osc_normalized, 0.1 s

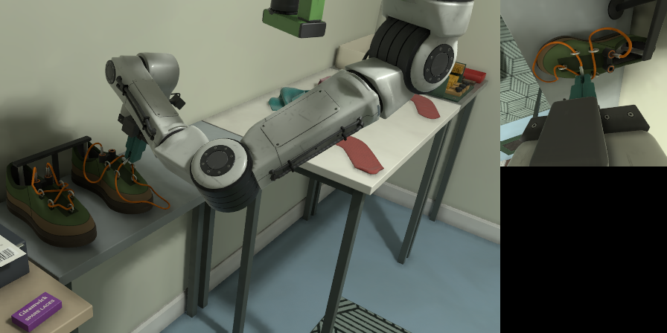R 774 308 114, 28 11 -95, 87 38 30, 5. Camera -204 718 664, 70 -54 -47, -56 -82 10

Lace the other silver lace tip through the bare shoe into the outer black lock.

[0.096, -0.080, -0.011, -0.040, 0.067, 0.065, 1.00]
